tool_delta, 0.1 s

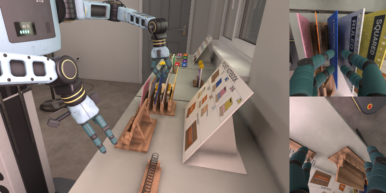R -135 323 470, 30 93 22, -58 0 82, 112, tips 19 -66 131, 19 66 131, -19 66 131, -19 -66 131. L 88 252 871, 13 99 -3, 97 -14 -22, 11, tips 19 14 131, 19 -13 131, -19 -13 131, -19 14 131. Base. Camera 434, 1 39 92, 100 -1 0

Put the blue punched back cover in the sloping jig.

R500500500i500500500m500500500r500500500 L500498509500500500500t500500500i500500500m500500500r500500500
